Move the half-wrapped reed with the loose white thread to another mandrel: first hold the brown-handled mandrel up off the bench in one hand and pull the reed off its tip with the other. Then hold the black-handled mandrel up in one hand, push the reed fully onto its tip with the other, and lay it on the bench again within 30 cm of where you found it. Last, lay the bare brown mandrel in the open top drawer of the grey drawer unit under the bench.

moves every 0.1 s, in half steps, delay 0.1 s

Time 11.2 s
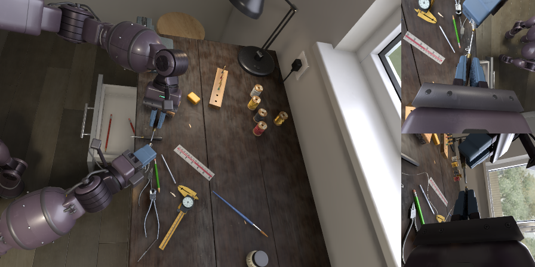C557 R514684341569500572500400500005e404704274 L514685362492585448401500515012e447669431

hold
hold
hold
hold
hold
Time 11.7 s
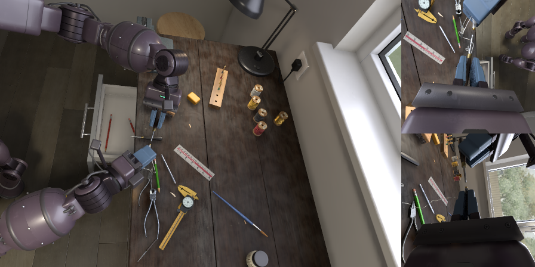C557 R514684341569500572500400500005e404705274 L514685362492585448401500515012e447669431

hold
hold
hold
hold
hold
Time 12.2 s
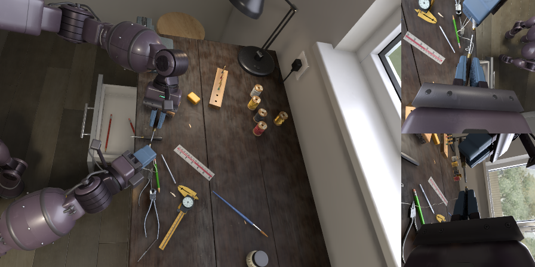C557 R514684341569500572500400500005e404705274 L514685362492585447401500515012e447669431

hold
hold
hold
hold
hold
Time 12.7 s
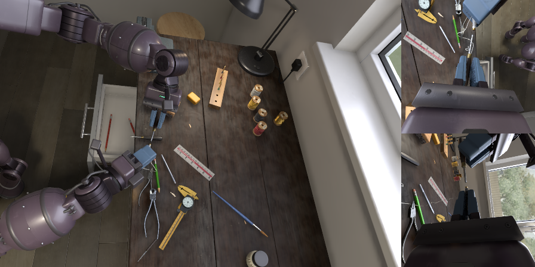C557 R514684341569500572500400500005e404705274 L514685362492585447401500515012e447669431

hold
hold
hold
hold
hold
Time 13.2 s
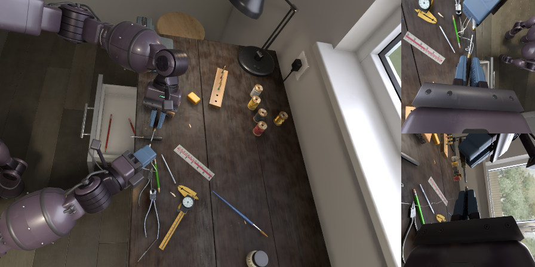C557 R514684341569500572500400500005e404705274 L514685362492585447401500515012e447669431

hold
hold
L502506508500490500500
L505516519500478500500
L512532536500460500500
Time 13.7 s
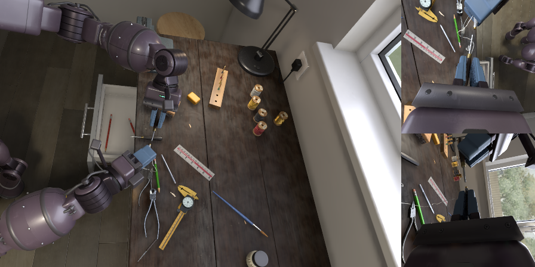C557 R514684341569500572500400500005e404705274 L515686364496585447400500509012e446670433

L519546549500444500500
L523558565500428500500
L526566574500418500500
L522572567500424500500
L518574554500438500500
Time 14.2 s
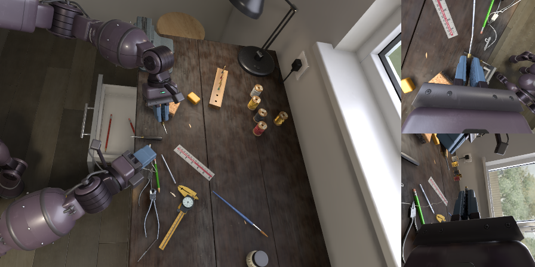C557 R514684341569500572500400500005e404705274 L521703381528585455415500447012e435678443

L512572536500460500500
R500500500 L506568522500476500500
L501556510
L501544503
L500532500
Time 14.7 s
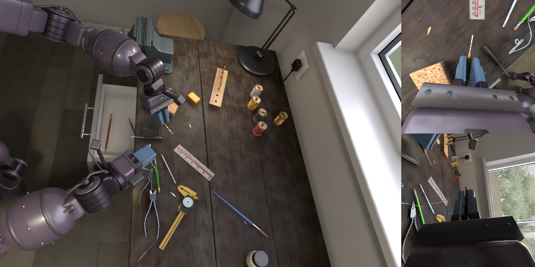C557 R514684341569500572500400500005e404705274 L522716385535585460425500434012e429685443

L500522500
L500512500e499498502
L500506500
L500504500
hold
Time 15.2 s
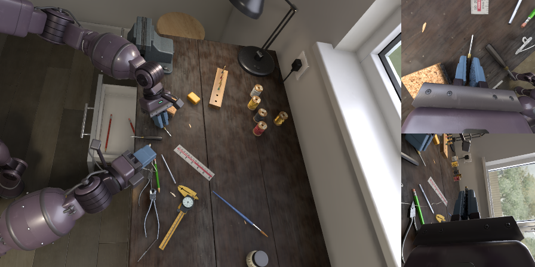C557 R514684341569500572500400500005e404704274 L522719385535585460424500434012e429685442

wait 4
L500500500
L500498500500498500517
hold
hold
hold
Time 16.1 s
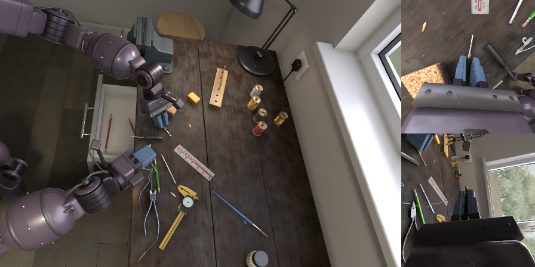C557 R514684341569500572500400500005e404704274 L522719385535585460425500434026e429685442

L500498500
L500490500
L500478500
L501458498500502500500
L499444497500504500500
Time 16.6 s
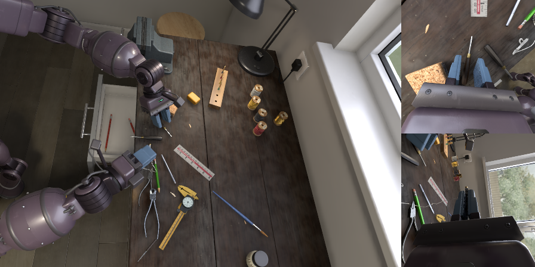C557 R514684341569500572500400500005e404704274 L522713385535585460425500434029e430684443

L497436496501512498500
L494438494504526497500
L491450488508544498500
L489466483511562497500
L487480479512576495500
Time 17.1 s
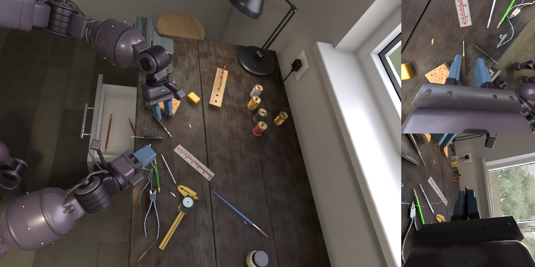C557 R514684341569500572500400500005e404704274 L520701382522587455407505465029e435677444

L485488478512584495500
L482492479514586496500
L484492480515588494500
L485492482515588494500
L485492482515588494500
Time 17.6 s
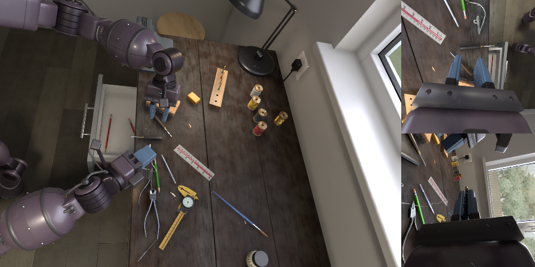C557 R514684341569500572500400500005e404704274 L516699377492592461409509540029e444669438

L485492482515588494500
L486492483514588496500
L488492484514586496500e533466466
L488492484512586495500e530464471
L489492487512578495500e527456481
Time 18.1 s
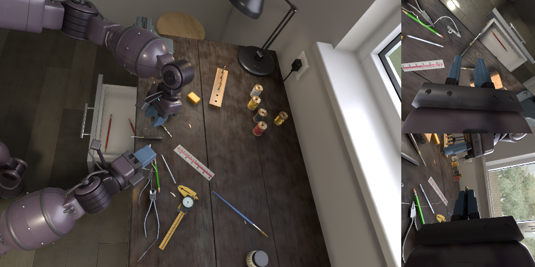C557 R514684341569500572500400500005e404705274 L512697373475596485462504592029e452661429

L492494489510566494500e520460484
L495494493506546497500e513472489
L496498495505530498500e508480493
L499500497503516499500
hold
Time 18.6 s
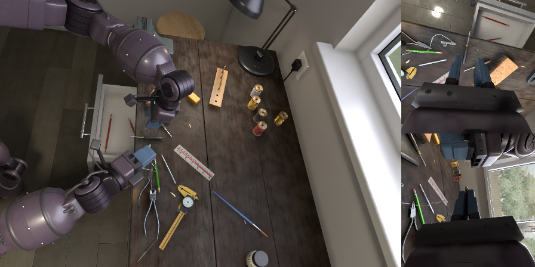C557 R514684341569500572500400500005e404704274 L511696371474597498492500600029e456654426

hold
hold
hold
hold
hold
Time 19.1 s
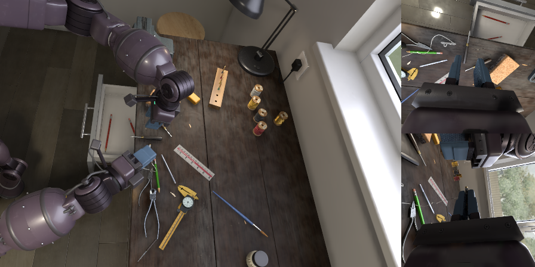C557 R514684341569500572500400500005e404704274 L511696371474597498492500600029e456654426

hold
hold
hold
hold
hold
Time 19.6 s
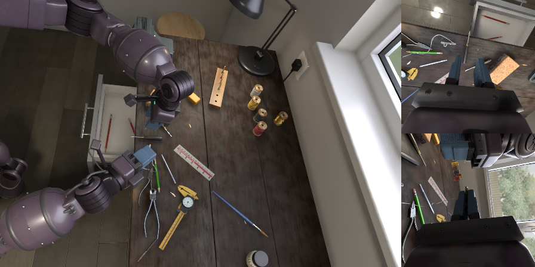C557 R514684341569500572500400500005e404704274 L511696371474597498492500600029e456654426

L500508500
L500518500
L499534502
L498548499
L498562499
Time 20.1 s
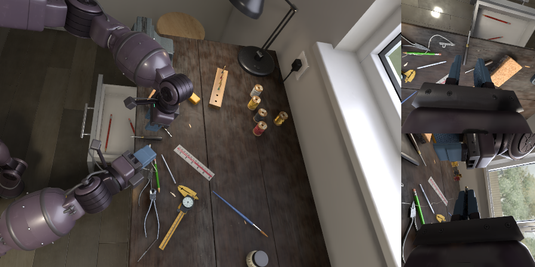C557 R514684341569500572500400500005e404704274 L511702371474597498492500600029e455657426

L498570499
L500566500
L498558499
L500544500
L499532502
